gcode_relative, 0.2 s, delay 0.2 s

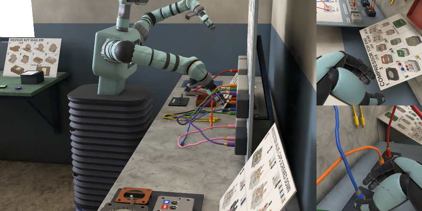R 587 -349 157, 62 -23 -75, 13 97 -19, 27, tips 13 19 104, 18 59 106, 3 59 105. L 472 465 385, 58 21 -79, -35 94 0, 28, tips 13 -19 105, 18 -59 105, 3 -60 105. Base. Camera 688 -2131 659, -20 94 -28, 98 20 -2

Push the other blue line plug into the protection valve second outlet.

T1 G91 G1 X-26.9 Y-20.1 Z-17.1 A2.6 B0.1 C-11.8 S27.3
